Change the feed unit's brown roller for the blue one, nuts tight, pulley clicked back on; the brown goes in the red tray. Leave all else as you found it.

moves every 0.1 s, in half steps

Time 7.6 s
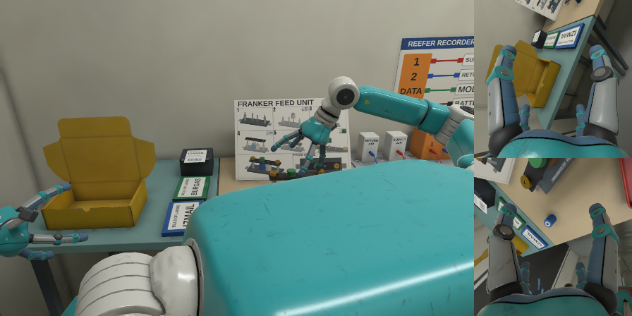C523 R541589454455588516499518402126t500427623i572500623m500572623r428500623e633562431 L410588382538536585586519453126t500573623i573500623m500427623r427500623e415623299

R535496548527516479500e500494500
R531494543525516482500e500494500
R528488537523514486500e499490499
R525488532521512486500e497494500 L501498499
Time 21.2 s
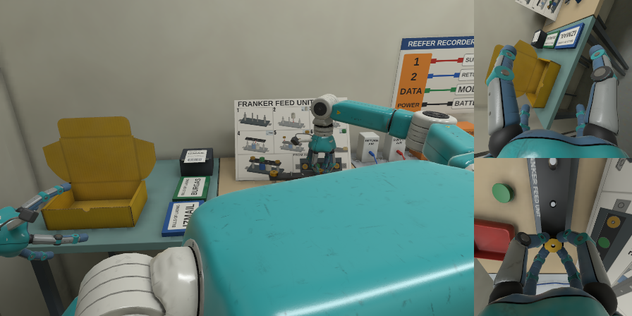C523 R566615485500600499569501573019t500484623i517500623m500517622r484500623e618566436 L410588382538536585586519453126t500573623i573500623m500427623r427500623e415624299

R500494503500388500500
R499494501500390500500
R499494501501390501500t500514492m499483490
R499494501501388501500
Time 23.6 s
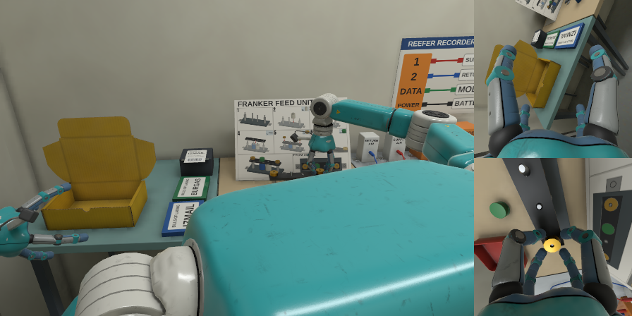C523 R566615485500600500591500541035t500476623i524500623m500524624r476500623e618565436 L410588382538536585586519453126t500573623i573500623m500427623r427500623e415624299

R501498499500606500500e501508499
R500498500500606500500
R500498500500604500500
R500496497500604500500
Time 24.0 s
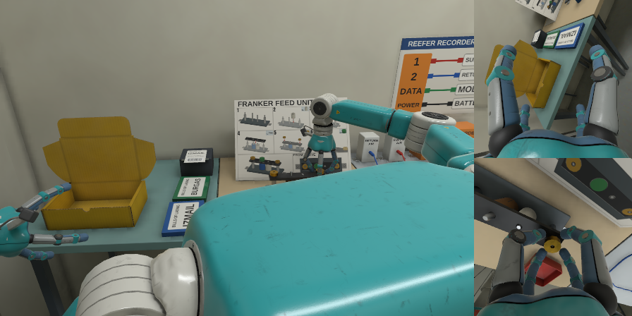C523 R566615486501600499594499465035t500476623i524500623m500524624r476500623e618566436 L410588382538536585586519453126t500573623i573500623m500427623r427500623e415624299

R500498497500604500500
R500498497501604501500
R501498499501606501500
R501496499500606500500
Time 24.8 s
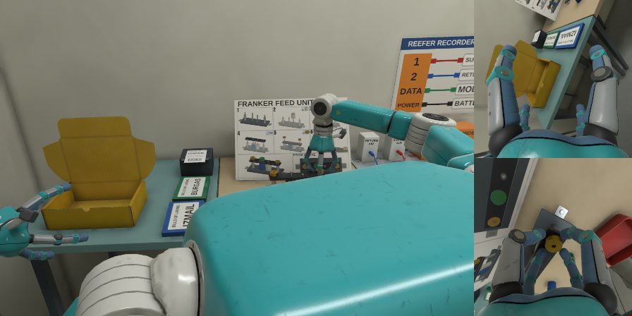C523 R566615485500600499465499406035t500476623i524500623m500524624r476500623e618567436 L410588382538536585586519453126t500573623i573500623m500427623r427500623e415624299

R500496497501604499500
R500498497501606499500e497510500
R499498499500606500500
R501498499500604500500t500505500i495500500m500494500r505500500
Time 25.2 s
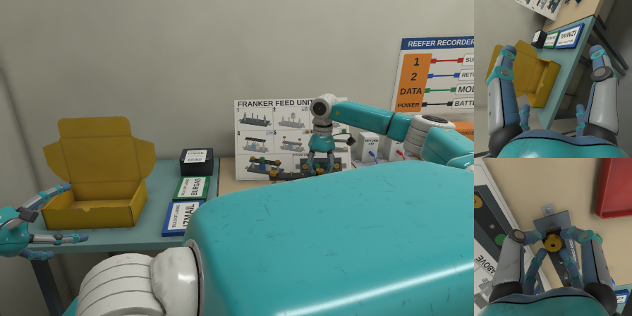C523 R566615485501600499409500459035t500476623i524500623m500524624r476500623e618568436 L410588382538536585586519453126t500573623i573500623m500427623r427500623e415624299

R501498499500604500500
R500498500501584501500t500505500i495500500m500494500
R500498500501542501500t500505500i495500500m500494500r505500500
R501496499500488500500t500505500i495500500r505500500
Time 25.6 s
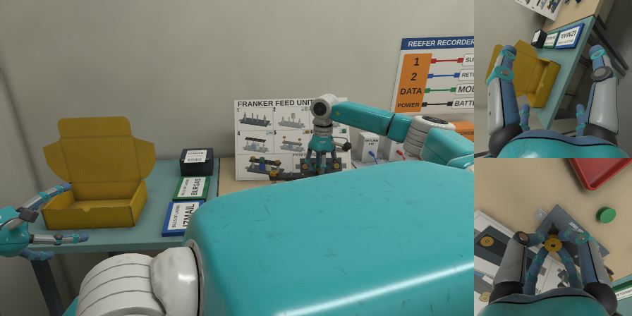C523 R566615485500600500400500504023t500481624i519500624m500518624r482500623e618569436 L410588382538536585586519453126t500573623i573500623m500427623r427500623e415624299

R501496499500434500500t500503499i496500499m500496498r503500499
R500496500500400500500t500506496i491500495m500490494r508500495
R500496500500390500500t500510494i486500492m500485491r513500493
R501496499500388500500
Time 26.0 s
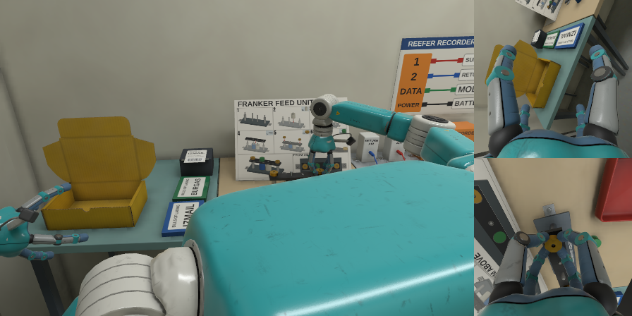C523 R566615485500600499422500437020t500483623i518500623m500517623r484500622e618568436 L410588382538536585586519453126t500573623i573500623m500427623r427500623e415624299

R501494499500388500500t500510495i485500492m500485492r512500494
R500494500500388500500t500511495i483500492m500483491r514500493
R500494500500388500500t500513493i481500490m500481489r516500491
R500494500500388500500i480500489m500480488r517500490
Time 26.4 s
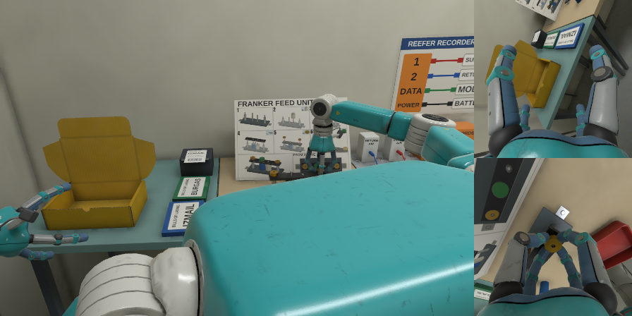C523 R566615485501600499495499400020t500483622i517500622m500516623r484500622e618568436 L410588382538536585586519453126t500573623i573500623m500427623r427500623e415624299

R500494500500388500500
R500494500500388500500r517500491
R500494500501388501500
R501494501501390501500
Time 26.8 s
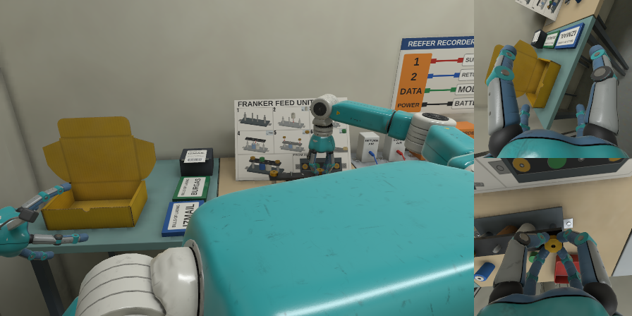C523 R566615485500600499571499429019t500483622i517500622m500516622r484500622e618567436 L410588382538536585586519453126t500573623i573500623m500427623r427500623e415624299

R501494501500390500500
R500494500500388500500
R499494501500388500500
R499494501500388500500
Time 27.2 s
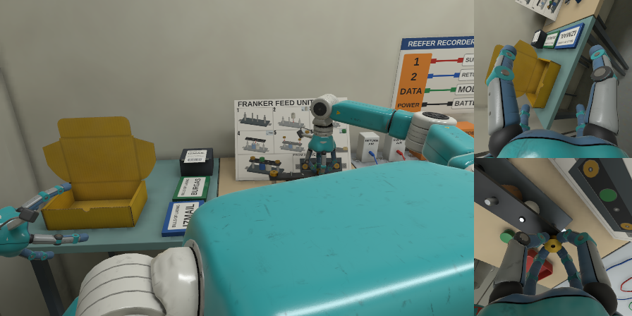C523 R566615485501600499600499505019t500483622i517500622m500516622r484500622e618566436 L410588382538536585586519453126t500573623i573500623m500427623r427500623e415624299

R499494501500388500500
R499494501500388500500
R499494501500388500500
R499494501500388500500
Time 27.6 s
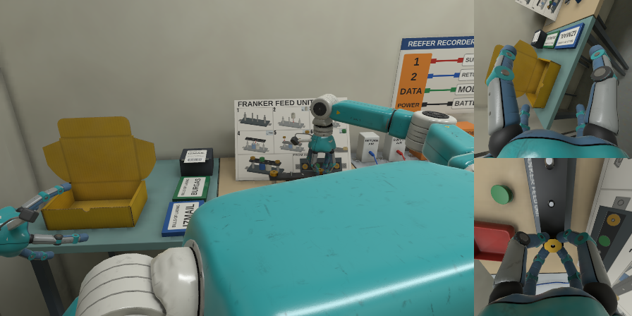C523 R566615485501600499563500578019t500483622i517500622m500516622r484500622e618566436 L410588382538536585586519453126t500573623i573500623m500427623r427500623e415624299

R499494501500388500500
R500494500499388501500
R499494499499388501500
R499494499500388500500
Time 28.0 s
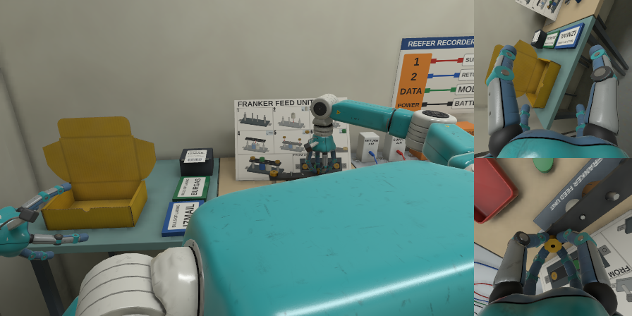C523 R566615485501600499485501599019t500483622i517500622m500516622r484500622e618565436 L410588382538536585586519453126t500573623i573500623m500427623r427500623e415624299

R499494499500388500500t500512494i483500491m500483491r515500492
R499494499500408500500t500507497i490500496m500490496r509500496
R499494499500450500500t500501500i499500500m500499500r501500500
R500494500501484501500t500499500i501500500m500501500r499500500
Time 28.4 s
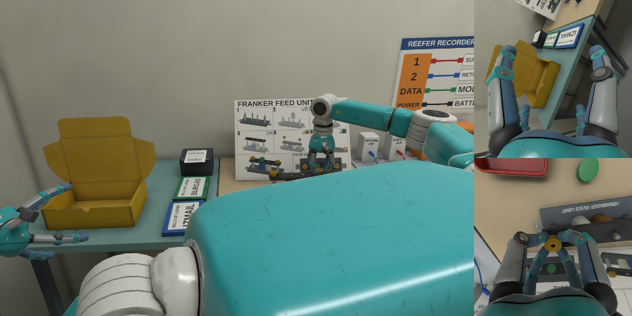C523 R566615485501600499436501577022t500482623i518500623m500517623r483500623e618565436 L410588382538536585586519453126t500573623i573500623m500427623r427500623e415624299

Rt500498500i502500500m500502500r498500500
R499496499500500500500t500497499i503500499m500503499r497500499
Rt500497499i503500499m500504499r496500499
Rr497500500
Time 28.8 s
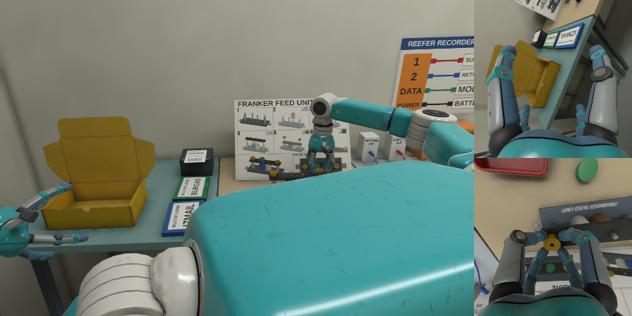C523 R565615485501600499436501577028t500478622i521500622m500520622r480500622e618565436 L410588382538536585586519453126t500573623i573500623m500427623r427500623e415624299

Ri502500500m500503500
R501498499500520500500t500499501i502500501m500503501r498500501
R501498499500560500500t500499501i502500501r498500501
R501498499500592500500t500499501m500502501r498500501
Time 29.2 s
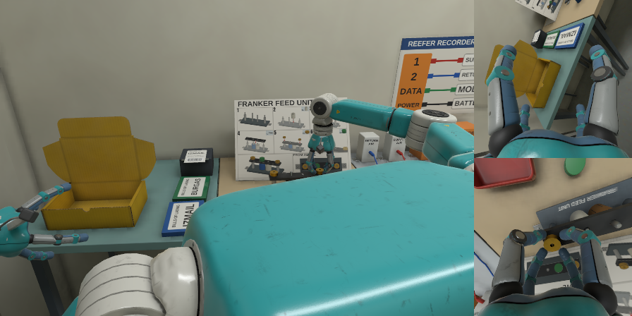C523 R566615485501600499461501592033t500477623i523500623m500523623r477500623e618565436 L410588382538536585586519453126t500573623i573500623m500427623r427500623e415624299

R501498499500602500500t500499500
R501496499501604501500i501500500
R501496499501604501500r499500500
R501498499500604500500
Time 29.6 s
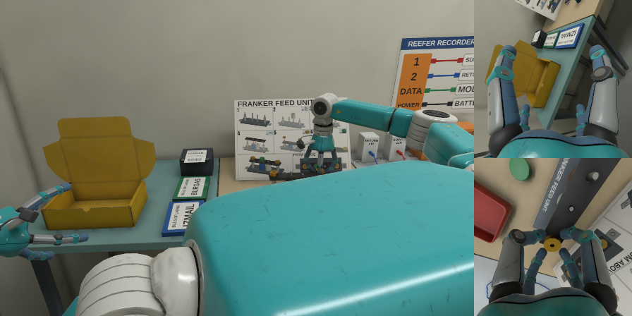C523 R566615485500600499537500593034t500476623i524500623m500524623r476500623e618565436 L410588382538536585586519453126t500573623i573500623m500427623r427500623e415624299

R501498499500604500500
R499496499500604500500
R501496499500604500500
R501498499500604500500
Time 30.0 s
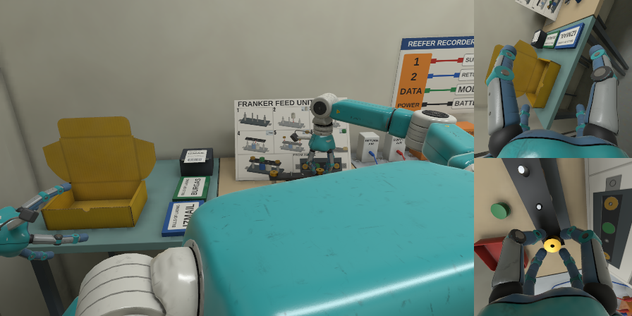C523 R566615485501600499587500548034t500476623i524500623m500524623r476500623e618565436 L410588382538536585586519453126t500573623i573500623m500427623r427500623e415624299

R501498499503604500500
R500498497503604500500
R500496497500604500500e501508499
R501496499500604500500
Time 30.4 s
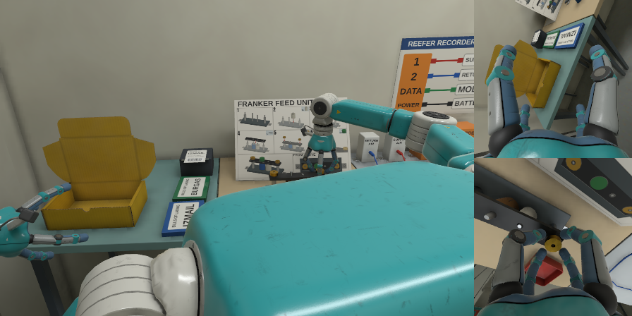C523 R566615485501600499593499464034t500476623i524500623m500524623r476500623e618566436 L410588382538536585586519453126t500573623i573500623m500427623r427500623e415624299

R500498500500604500500
R500498500501604501500
R500498497500604500500
R501498499500604500500
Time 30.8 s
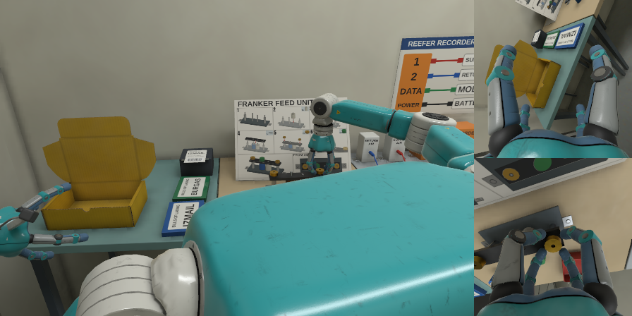C523 R566615485501600499541499409034t500476623i524500623m500524623r476500623e618567436 L410588382538536585586519453126t500573623i573500623m500427623r427500623e415624299

R500496500500604500500
R501498499500604500500
R500498497500604500500
R500498497501604499500
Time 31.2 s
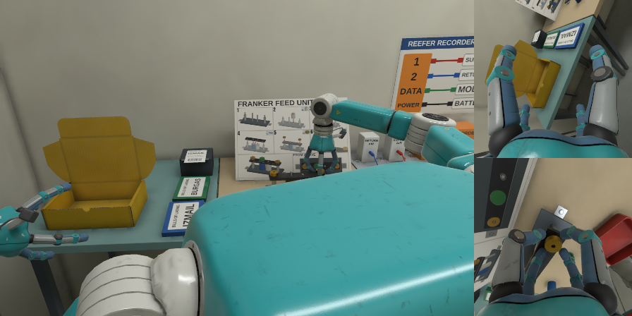C523 R566615485501600499464499407034t500476623i524500623m500524623r476500623e618567436 L410588382538536585586519453126t500573623i573500623m500427623r427500623e415624299

R499496499501604499500
R499496499501604501500
R501496499501604501500
R501498499500604500500t500505500i495500500m500495500r505500500
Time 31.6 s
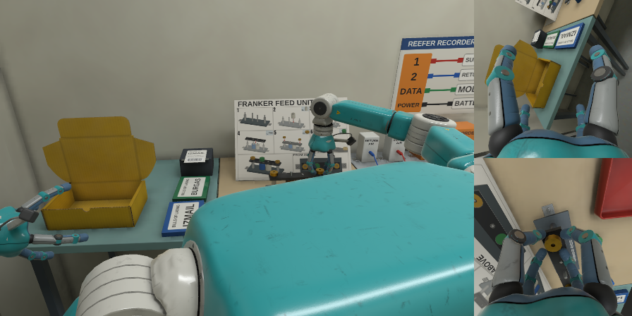C523 R566615485500600499409500459034t500476623i524500623m500524623r476500623e618568436 L410588382538536585586519453126t500573623i573500623m500427623r427500623e415624299

R501498499500604500500e497510500
R501498499500584500500t500505500i495500500m500495500r505500500
R501498499500542500500t500505500i495500500m500495500r505500500
R500496500500488500500t500505500i495500500m500495500r505500500
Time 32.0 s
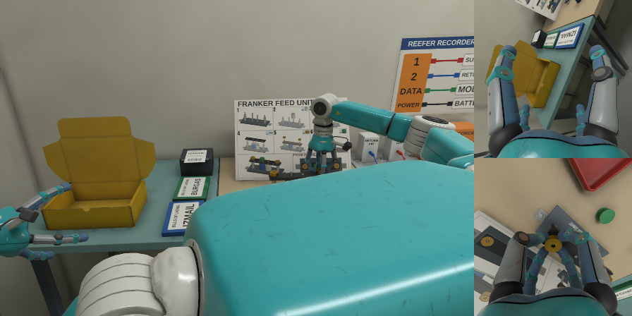C523 R566615485501600499400501503023t500482623i519500623m500519624r482500623e618569436 L410588382538536585586519453126t500573623i573500623m500427623r427500623e415624299

R500496500500434500500t500502499i496500498m500496498r504500498
R500498500500400500500t500507496i489500495m500489495r510500495
R500498500500390500500t500512493i483500490m500483490r516500491
R500496500500388500500t500512493i482500490m500482490r517500491
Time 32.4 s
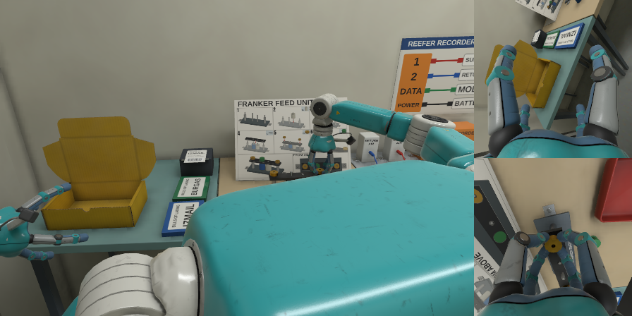C523 R566615485501600499423500436020t500483622i517500623m500517623r484500622e618568436 L410588382538536585586519453126t500573623i573500623m500427623r427500623e415624299

R501494499500388500500t500509495i485500492m500485492r513500493
R501494499500388500500t500510495i484500492m500484492r515500493
R500494500500388500500t500509496i486500493m500486493r513500494
R500494500500388500500t500510495i484500492m500484492r515500493
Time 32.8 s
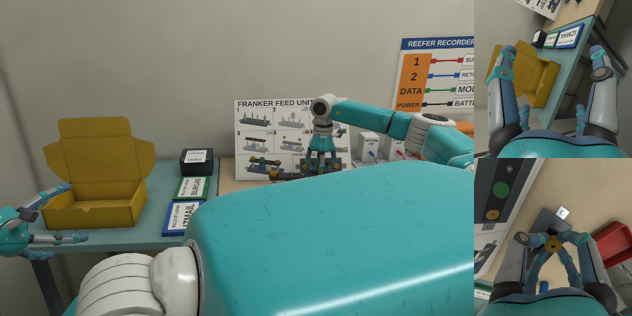C523 R566615485501600499496499400020t500483622i517500622m500517623r484500622e618567436 L410588382538536585586519453126t500573623i573500623m500427623r427500623e415624299

R500494500500390500500t500509495i486500492m500485492r513500493
R500494500500390500500t500511495i484500492m500483491r515500492
R500494500500388500500t500512494i482500490m500481490r517500491
R500494500500388500500i481500490m500480489r518500490
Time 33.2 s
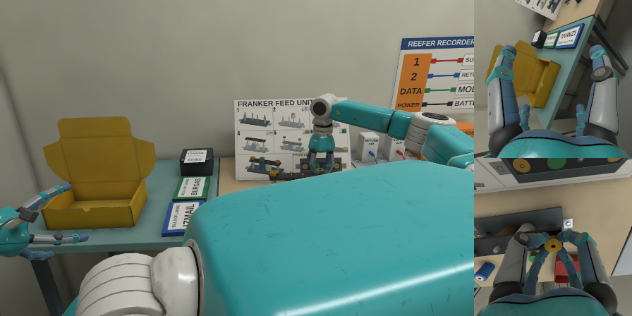C523 R566615485501600499571499430020t500484622i517500622m500517623r484500622e618567436 L410588382538536585586519453126t500573623i573500623m500427623r427500623e415624299

R500494500500388500500
R500494500500388500500
R500494500500388500500
R500494500499388501500
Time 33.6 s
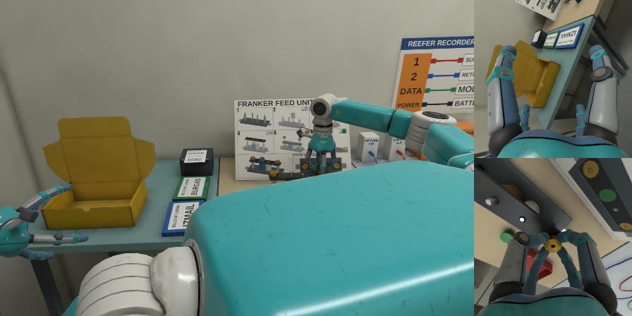C523 R566615485501600499600499506020t500483622i517500622m500517623r484500622e618566436 L410588382538536585586519453126t500573623i573500623m500427623r427500623e415624299

R500494500499388501500
R500494500500388500500
R500494500500388500500
R500494500500388500500
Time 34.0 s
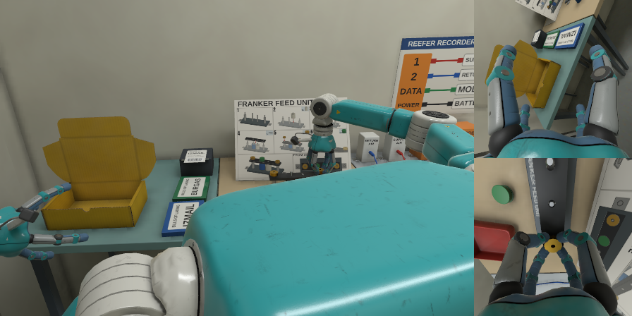C523 R566615485501600499563500578020t500483622i517500622m500517623r484500622e618566436 L410588382538536585586519453126t500573623i573500623m500427623r427500623e415624299

R500494500500388500500
R500494500500388500500
R500494500500390500500
R500494500500390500500
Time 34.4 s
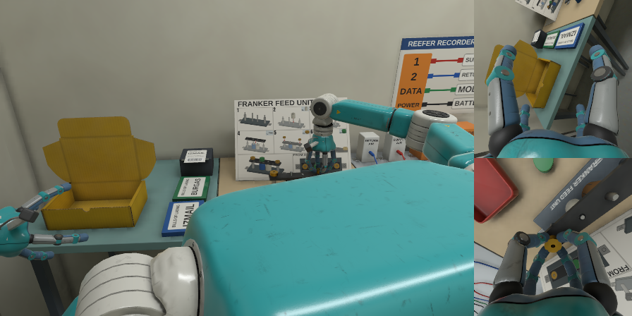C523 R566615485501600499485501599020t500483622i517500622m500516623r484500622e618565436 L410588382538536585586519453126t500573623i573500623m500427623r427500623e415624299

R500494500500388500500
R500494500500408500500t500507497i489500495m500489495r510500495
R500494500500450500500t500501500i499500500m500499500r501500500
R500494500500482500500t500499500i501500500m500501500r499500500
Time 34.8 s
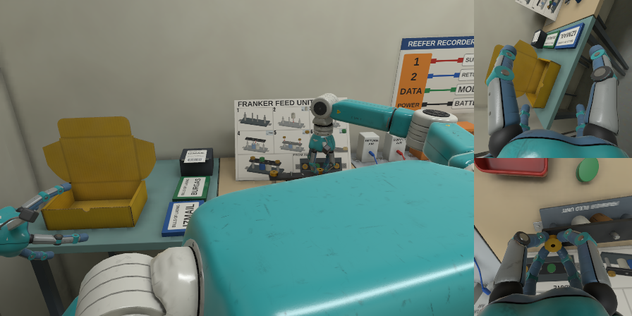C523 R566615485501600500436501577022t500482623i518500623m500517623r483500623e618565436 L410588382538536585586519453126t500573623i573500623m500427623r427500623e415624299

Rt500498500i502500500m500503500r497500500
Rt500497499i503500499m500503499r497500499
Rt500497499i503500499m500504499r496500499
Rt500497499m500503500r497500500
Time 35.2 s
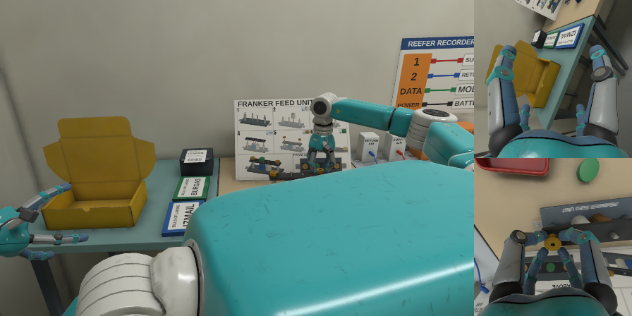C523 R566614485501600500436501576029t500479622i521500622m500521622r479500622e618565436 L410588382538536585586519453126t500573623i573500623m500427623r427500623e415624299

Rt500498500i502500500m500503500r497500500
R500498497500520500500i502500501m500503501r497500501
R500498497500560500500t500499501i502500501
R501498499500592500500
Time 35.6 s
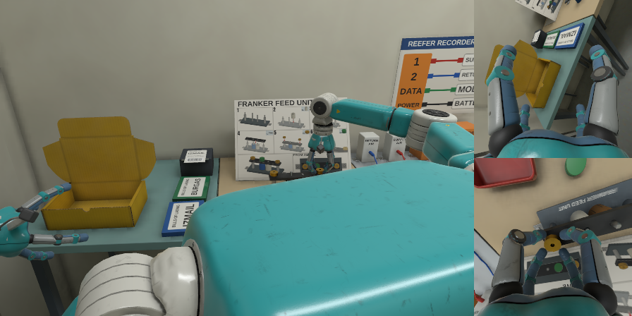C523 R566614485501600499461501592033t500477623i523500623m500523623r477500623e618565436 L410588382538536585586519453126t500573623i573500623m500427623r427500623e415624299

R501498499501602501500
R501498499501604501500
R500496500500604500500
R500496500500604500500
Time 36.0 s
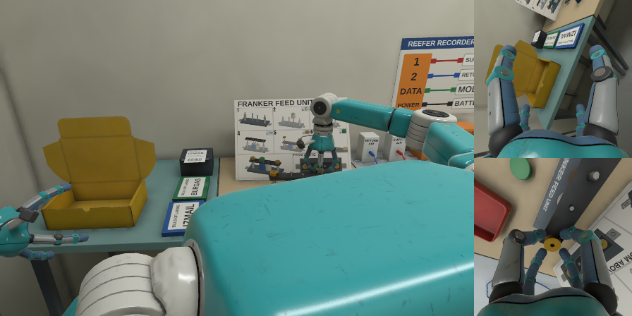C523 R566614485501600499537500593034t500476623i524500623m500524623r476500623e618565436 L410588382538536585586519453126t500573623i573500623m500427623r427500623e415624299

R500498497501604501500
R500498497501604501500
R501496499500604500500
R500496500500604500500
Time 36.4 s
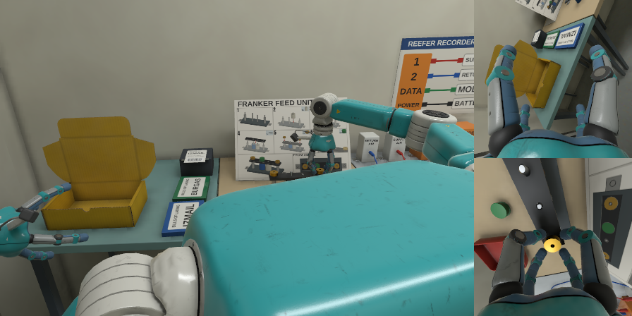C523 R566614485501600499592500540034t500476623i524500623m500524623r476500623e618565436 L410588382538536585586519453126t500573623i573500623m500427623r427500623e415624299

R501498499500602500500
R501498499501602501500e499512501
R501498499501604501500
R500498497500604500500
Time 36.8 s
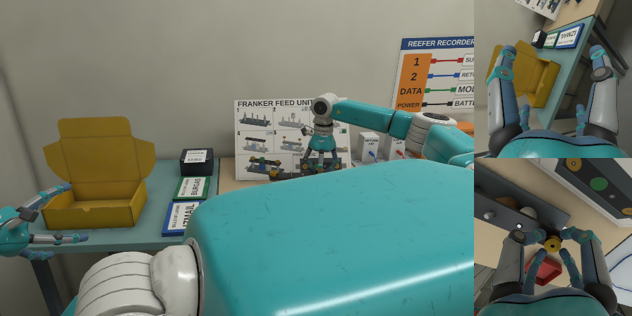C523 R566615485500600499594500465034t500476623i524500623m500524623r476500623e618567436 L410588382538536585586519453126t500573623i573500623m500427623r427500623e416623299

R499498499500604500500
R499496499500604500500
R501496499500604500500
R501498499501604499500
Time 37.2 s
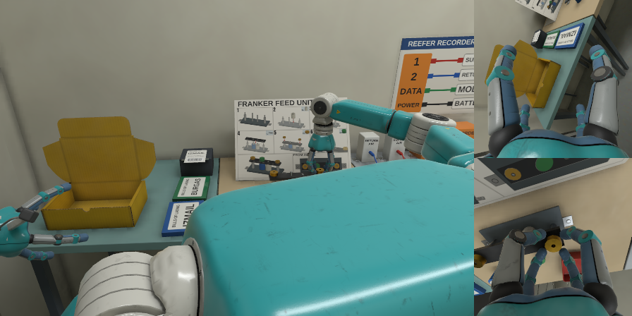C523 R566614485500600499542499409034t500476623i524500623m500524623r476500623e618567436 L410588382538536585586519453126t500573623i573500623m500427623r427500623e416623299

R500498497501604499500
R500498497500604500500
R501498499500604500500
R501498499500604500500
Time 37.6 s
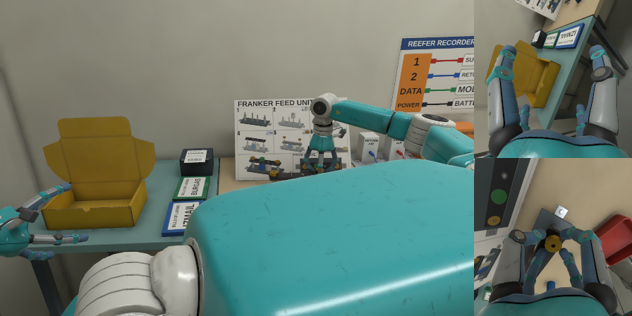C523 R566615485501600499475499403034t500476623i524500623m500524623r476500623e618568436 L410588382538536585586519453126t500573623i573500623m500427623r427500623e416623299

R500496500501604501500
R500496500501602501500t500505500i495500500m500495500r505500500
R501496499500602500500
R501498499500584500500t500505500i495500500m500495500
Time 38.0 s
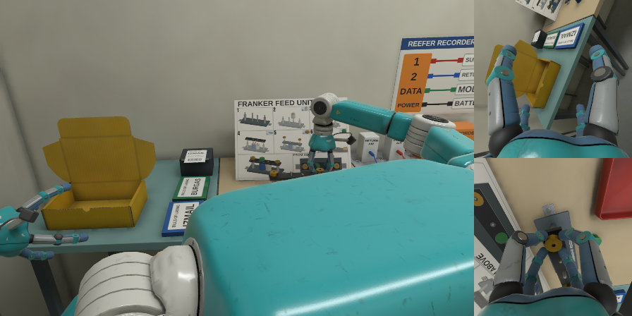C523 R566614485500600499411500455026t500480623i520500623m500520623r480500623e618568436 L410588382538536585586519453126t500573623i573500623m500427623r427500623e416623299

R501498499500542500500t500505500i495500500m500495500r505500500
R500496497500488500500t500504500i495500500m500495500r505500500
R499496499500434500500t500503498i495500497m500495497r505500498
R500498500500400500500t500507496i490500494m500489494r510500495
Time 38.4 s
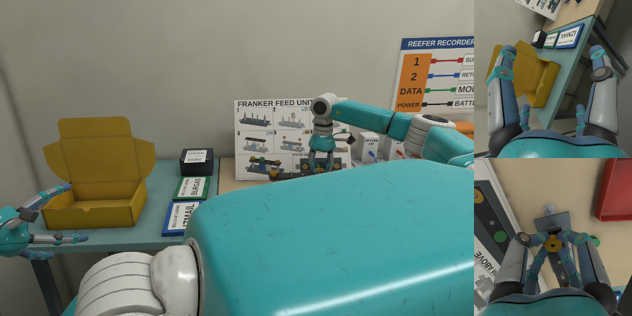C523 R566614485501600499423500437022t500482623i518500623m500518623r483500623e618568436 L410588382538536585586519453126t500573623i573500623m500427623r427500623e416623299

R500498500500390500500t500510494i486500492m500486492r513500492
R500496500500388500500r512500493
R500494500500388500500r512500494
R500494500500388500500i485500493m500486493
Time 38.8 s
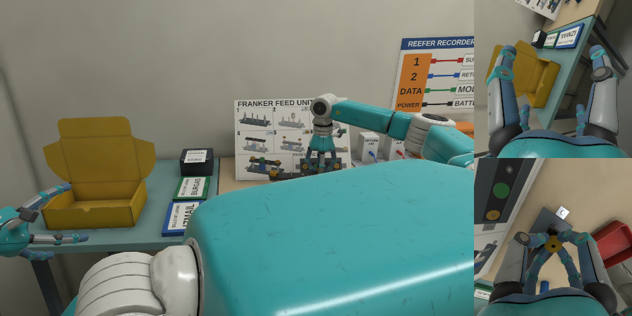C523 R566615485501600499495499400020t500484622i517500622m500517622r484500622e618567436 L410588382538536585586519453126t500573623i573500623m500427623r427500623e416623299

R500494500500388500500t500511495i483500492m500483492r515500493
R500494500500388500500t500512494i482500491m500481490r517500491
R500494500500388500500t500513493i481500490m500481489r518500490
R500494500500388500500
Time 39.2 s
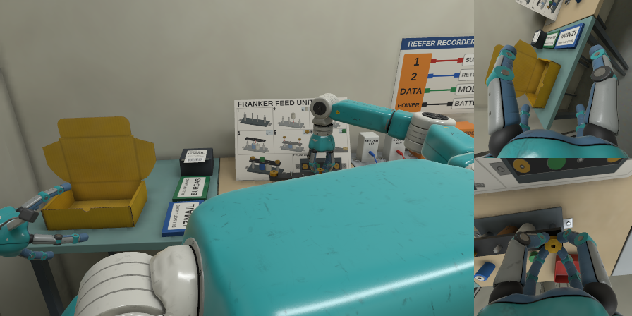C523 R566615485501600499571499429020t500484622i516500622m500517622r483500622e618567436 L410588382538536585586519453126t500573623i573500623m500427623r427500623e416623299

R500494500500388500500
R500494500500388500500
R500494500500390500500
R500494500499390501500
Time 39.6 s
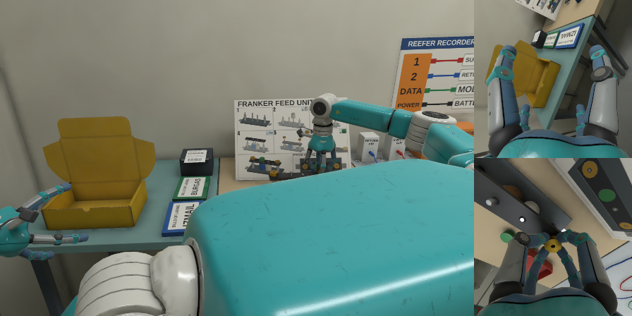C523 R566615485501600499600499505019t500484622i516500622m500517622r483500622e618566436 L410588382538536585586519453126t500573623i573500623m500427623r427500623e416623299

R500494500499388501500
R500494500500388500500
R500494500500388500500
R500494500500388500500
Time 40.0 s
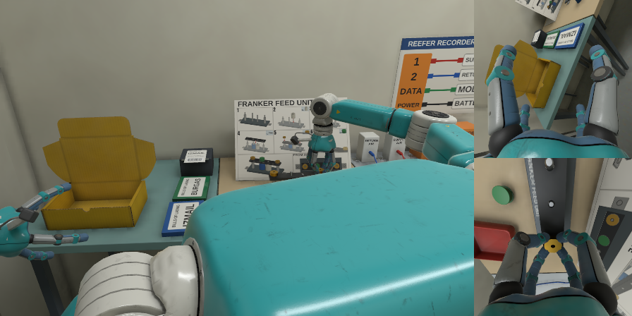C523 R566615485501600499563500577019t500484622i516500622m500517622r483500622e618565436 L410588382538536585586519453126t500573623i573500623m500427623r427500623e416623299

R500494500500388500500
R500494500500388500500
R500494500500388500500
R500494500500388500500
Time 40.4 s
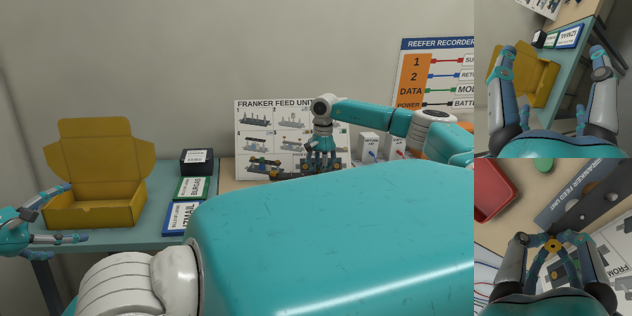C523 R566615485501600499485501599019t500484622i516500622m500517622r483500622e618565436 L410588382538536585586519453126t500573623i573500623m500427623r427500623e416623299

R500494500500388500500
R500494500500408500500t500507496i490500495m500489495r511500495
R500494500500450500500t500501500i499500500m500499500r501500500
R500494500500484500500t500499500i501500500m500501500r499500500
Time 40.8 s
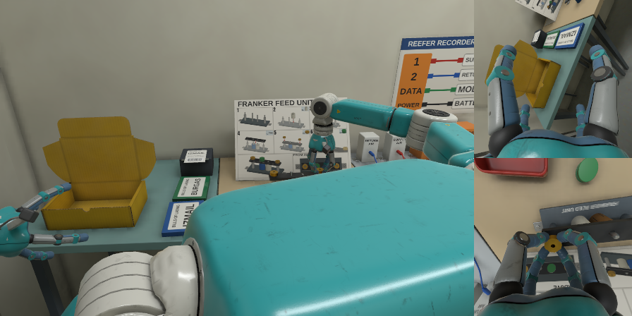C523 R566614485501600499436501577022t500482623i518500623m500517623r483500623e618565436 L410588382538536585586519453126t500573623i573500623m500427623r427500623e416623299

Rt500498500i502500500m500503500r497500500
Rt500497499i503500499m500503499r496500499
Rt500497500i503500500m500504500r496500500
Rt500497500i503500500m500503500r497500500
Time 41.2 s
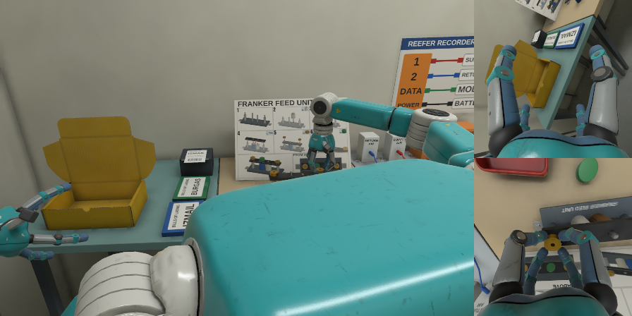C523 R566614485501600499436501577028t500479623i521500622m500521622r479500622e618564436 L410588382538536585586519453126t500573623i573500623m500427623r427500623e416623299

Rm500503500
R501498499500520500500t500498500i502500500m500502500r498500500
R501498499500560500500i502500500
R500498497501592501500m500502501r498500501
